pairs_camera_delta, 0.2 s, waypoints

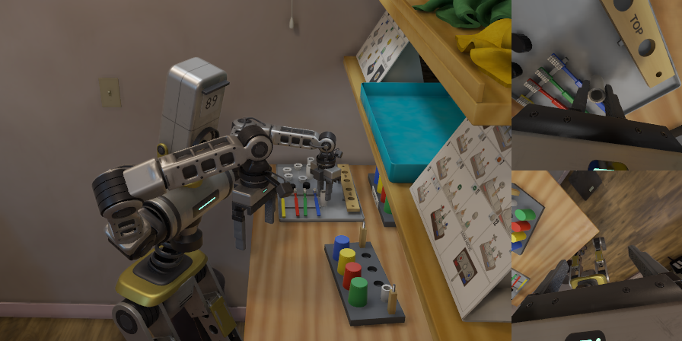R 0 130 1286, 1 89 46, -52 39 -76, 110. L 247 88 2122, 1 89 45, 61 35 -71, 27. Base. Camera 1932, -1 -89 -46

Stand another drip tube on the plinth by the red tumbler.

R: position x=+0 y=+0 z=+0 | L: position x=+2 y=-5 z=-7 rotation rx=+0.1 ry=+0.0 rz=+0.1 grip=-2 | base forward=+0 left=+0 turn_left=+0.0
